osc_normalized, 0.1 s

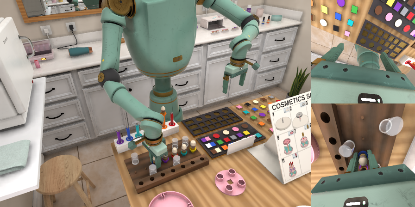R 432 -350 29, -1 0 -100, -100 -2 1, 27. L 377 162 171, -1 0 -100, 0 -100 0, 110. Base. Camera 951 -650 713, -71 44 -55, 56 83 -6

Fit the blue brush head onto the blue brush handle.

[0.001, 0.000, 0.011, 0.000, 0.000, 0.000, 1.00, 0.000, 0.000, 0.000, 0.000, 0.000, 0.000, -1.00, 0.000, 0.000, 0.000]
